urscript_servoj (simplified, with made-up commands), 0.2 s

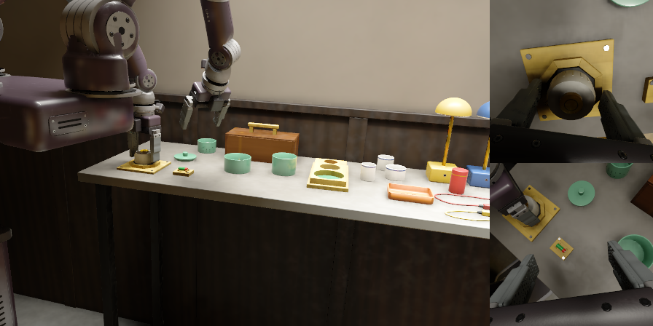R joints 8 30 24 107 79 31 37, 467 -133 160, 26 47 -84, 88 -48 0, 94. L joints -19 37 51 66 0 27 -166, 446 53 38, 0 0 -100, -8 -100 0, 78. Torso joints 815. Base. Camera -498 -764 379, 86 43 -28, 46 -89 4
right: servoj([0.1374, 0.5163, 0.4232, 1.8591, 1.3712, 0.5368, 0.6494])
right: rq_move(0)
left: servoj([-0.3371, 0.6393, 0.8856, 1.1510, 0.0024, 0.4663, -2.8904])
left: rq_move(43)
set_torso([0.815])
set_base([0.000, 0.000, 0.0000])

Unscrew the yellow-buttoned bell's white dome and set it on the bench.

left: servoj([-0.3378, 0.6423, 0.8826, 1.1476, 0.0018, 0.4707, -2.8805])
left: rq_move(152)
set_base([0.000, 0.000, 0.0001])
